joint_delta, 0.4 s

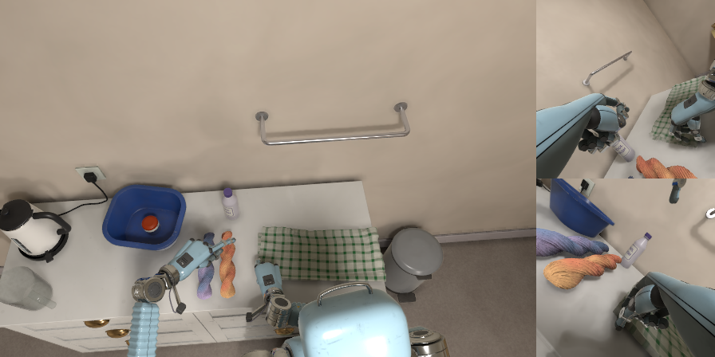R joints 26 -1 -68 99 -26 -87 66, 386 177 841, 5 1 -100, 98 17 5, 7, tips 18 67 126, 16 110 127, 7 70 81, -9 63 72, -20 60 62. L joints -18 64 27 114 113 -56 -48, 401 322 1043, 18 -19 -97, -68 68 -26, 0, tips 34 -119 86, 32 -167 127, 6 -63 69, -9 -58 63, -21 -58 57. Torso joints 443. Camera -44 156 2232, 52 -2 -86, -7 -100 -2

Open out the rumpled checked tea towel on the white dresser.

R499499499495498504503499t499500499i500500500m500500500r500500500l500500499 Lt500500500i499501500m500500500r500500500l501500500
